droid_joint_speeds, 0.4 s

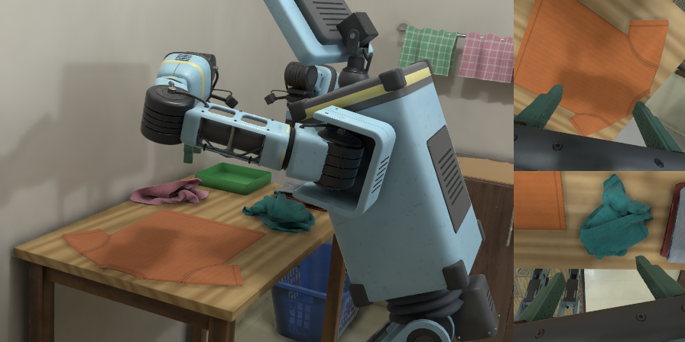R joints 104 63 -57 139 104 -109 64, 328 -263 1028, 0 0 -100, 22 -98 0, 95. L joints 125 23 -82 99 -80 100 -85, 467 68 1057, 1 0 -100, -30 95 0, 95. Torso joints 417. Base. Camera -306 1506 1461, 37 -89 -26, -91 -40 8

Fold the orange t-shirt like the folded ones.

[0.13, -0.12, -0.38, 0.01, -0.19, 0.21, -0.37, 0.23, -0.08, 0.17, -0.08, 0.36, -0.04, -0.13, 0.82, 0.23, -0.002, 0.000, 0.000, 0.000]
